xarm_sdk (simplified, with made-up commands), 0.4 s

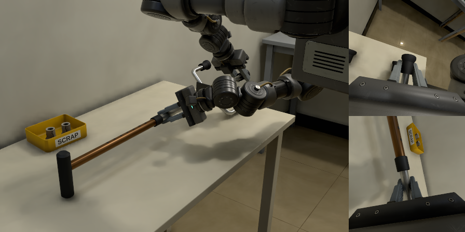R 517 225 75, 75 47 -47, 50 8 86, 18. L 476 -105 132, -11 -64 -76, -95 -15 27, 27. Base. Camera -341 1004 607, 66 -63 -42, -69 -72 0
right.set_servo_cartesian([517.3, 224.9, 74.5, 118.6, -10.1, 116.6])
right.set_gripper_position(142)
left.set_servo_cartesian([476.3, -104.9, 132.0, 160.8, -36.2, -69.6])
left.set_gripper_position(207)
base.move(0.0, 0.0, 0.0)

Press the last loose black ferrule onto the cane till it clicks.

right.set_servo_cartesian([516.4, 223.5, 76.3, 118.5, -9.6, 116.6])
right.set_gripper_position(436)
left.set_servo_cartesian([475.8, -104.2, 131.8, 161.3, -35.9, -69.9])
left.set_gripper_position(431)
